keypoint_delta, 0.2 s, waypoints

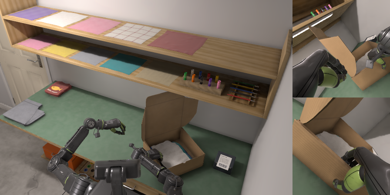R 56 1296 1108, 17 97 15, 78 -23 58, 38, tips 15 21 125, 21 73 125, 4 74 125, -13 74 121, -27 75 109. L -149 1102 1161, 49 86 14, -82 51 -26, 0, tips 14 -42 124, 22 -51 125, 4 -52 125, -13 -51 122, -28 -53 110. Base. Camera 1384, 0 58 82, 100 0 0

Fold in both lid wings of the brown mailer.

R500447498498501500505498505t500500500i500500500m500501500r500500500l500500500 L501500500499501501499501501t500497499i500502499m500501500r500500500l500499500 B500499500
